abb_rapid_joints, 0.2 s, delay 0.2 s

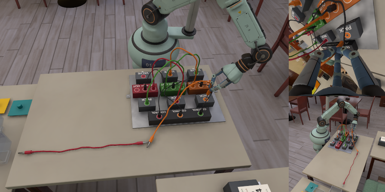R joints -50 40 89 -33 78 29, 365 276 137, 7 -61 -79, 80 51 -32, 0, tips 0 -7 148, 4 3 147, -8 8 149. Torso joints 283. Base. Camera 1067 -35 884, -65 -1 -76, -3 100 1
MoveAbsJ [-49.8,40.1,89.0,-32.8,77.7,29.2], vmax, fine, tool0;
g_MoveTo 0.0;
Set_thumb [0.0,-7.1,147.7];
Set_index [4.2,3.0,146.9];
Set_middle [-8.5,7.6,148.5];
Set_torso [283.2];
Set_base [0.0,0.0,0.0];

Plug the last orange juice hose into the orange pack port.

MoveAbsJ [-49.1,39.3,90.6,-31.9,75.0,28.7], vmax, fine, tool0;
Set_thumb [0.0,1.7,143.5];
Set_index [-2.7,-1.6,142.3];
Set_middle [1.8,-0.5,142.5];
